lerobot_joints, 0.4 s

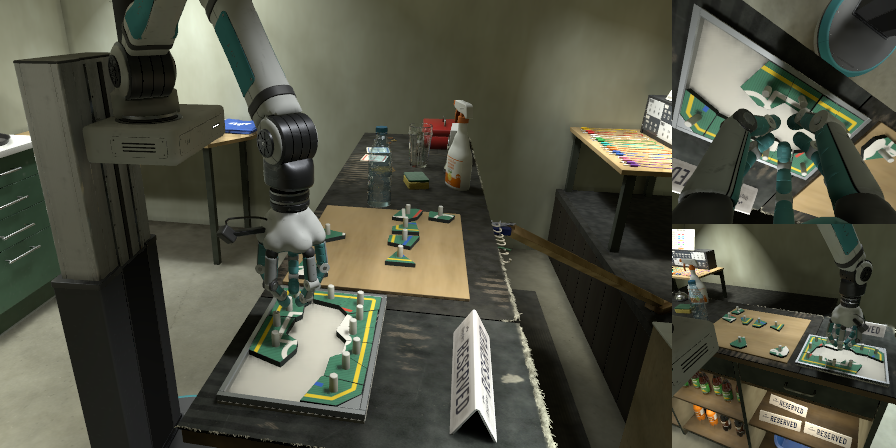R joints 44 43 97 0 40 -107, 462 -388 91, 0 0 -100, 45 89 0, 25, tips 0 -20 147, 19 -6 147, 12 16 146, -12 17 147, -19 -6 146. Torso joints 911. Base. Camera 614 -1094 505, -11 92 -38, 99 12 0
{"j1.pos": 44.1, "j2.pos": 43.0, "j3.pos": 97.3, "j4.pos": 0.2, "j5.pos": 39.6, "j6.pos": -107.4, "grip.pos": 16, "thumb_x.pos": 0.0, "thumb_y.pos": -20.3, "thumb_z.pos": 146.8, "index_x.pos": 19.2, "index_y.pos": -6.3, "index_z.pos": 146.8, "middle_x.pos": 11.6, "middle_y.pos": 16.2, "middle_z.pos": 146.5, "ring_x.pos": -12.1, "ring_y.pos": 16.7, "ring_z.pos": 146.8, "little_x.pos": -19.4, "little_y.pos": -6.1, "little_z.pos": 146.5, "t1.pos": 910.8, "forward.pos": 0.0, "left.pos": 0.0, "turn_left.pos": 0.0}

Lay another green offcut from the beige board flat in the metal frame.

{"j1.pos": 33.4, "j2.pos": 40.9, "j3.pos": 101.2, "j4.pos": -0.1, "j5.pos": 38.0, "j6.pos": -105.7, "grip.pos": 16, "thumb_x.pos": 0.0, "thumb_y.pos": -19.8, "thumb_z.pos": 146.0, "index_x.pos": 19.1, "index_y.pos": -6.3, "index_z.pos": 146.2, "middle_x.pos": 12.4, "middle_y.pos": 15.9, "middle_z.pos": 146.4, "ring_x.pos": -12.1, "ring_y.pos": 16.7, "ring_z.pos": 146.8, "little_x.pos": -20.0, "little_y.pos": -6.6, "little_z.pos": 146.6, "t1.pos": 910.8, "forward.pos": 0.0, "left.pos": 0.0, "turn_left.pos": 0.0}
